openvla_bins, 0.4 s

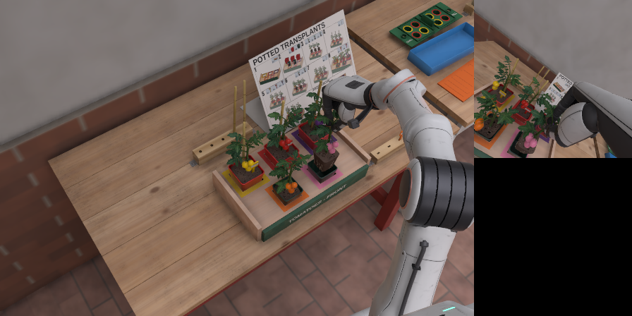R 265 -98 1343, -4 52 85, -56 -72 42, 0, tips 22 52 177, 23 76 179, 9 63 89, -15 61 79, -31 59 72. Base. Camera 2119, 0 -58 -82

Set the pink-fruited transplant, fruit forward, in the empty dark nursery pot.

129 148 155 128 128 128 0 128 128 128 128 128 128 128 128 128 128 128 128 128 128 128 128 128 128
